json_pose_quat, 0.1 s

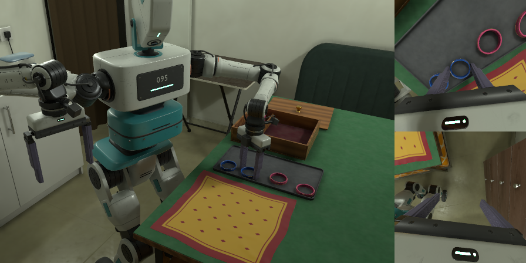R 277 -426 228, 0 0 -100, 0 -100 0, 128. L 419 199 18, 0 0 -100, 99 -15 0, 65. Base. Camera 1089 -714 766, -64 61 -47, 68 74 3
{"right": {"position": [0.277, -0.426, 0.228], "rotation": [0.000, -1.000, 0.000, 0.000], "gripper": 0.128}, "left": {"position": [0.419, 0.199, 0.018], "rotation": [0.000, 0.757, 0.653, -0.001], "gripper": 0.065}, "base": [0.000, 0.000, 0.000]}

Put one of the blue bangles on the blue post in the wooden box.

{"left": {"position": [0.420, 0.199, 0.018], "rotation": [0.001, 0.757, 0.654, -0.001], "gripper": 0.060}}
